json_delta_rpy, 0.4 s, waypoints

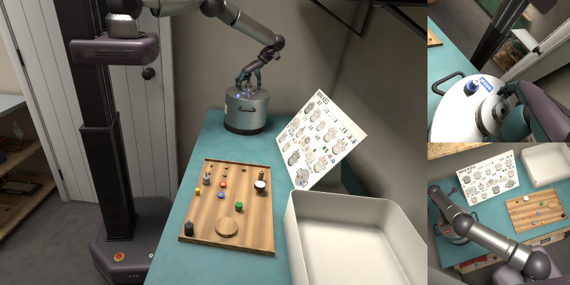R 568 201 994, 0 1 -100, -100 -4 0, 83, tips 15 -3 124, 24 96 125, 7 96 125, -10 40 66, -21 39 60. Base. Camera 285 -992 1394, 9 85 -51, 100 -8 4

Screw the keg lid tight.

{"arm": {"position": {"x": -0.5, "y": 1.5, "z": 0.8}, "rotation": {"roll": -0.1, "pitch": 0.3, "yaw": 34.3}, "grip": 0.61, "thumb": {"thumb_x": -0.8, "thumb_y": 6.2, "thumb_z": 0.0}, "index": {"index_x": 0.0, "index_y": -9.5, "index_z": 0.0}, "middle": {"middle_x": 0.0, "middle_y": -8.1, "middle_z": 0.0}, "little": {"little_x": 0.4, "little_y": -0.3, "little_z": 0.1}}, "base": {"forward": 0.1, "left": -0.1, "turn_left": 0.0}}
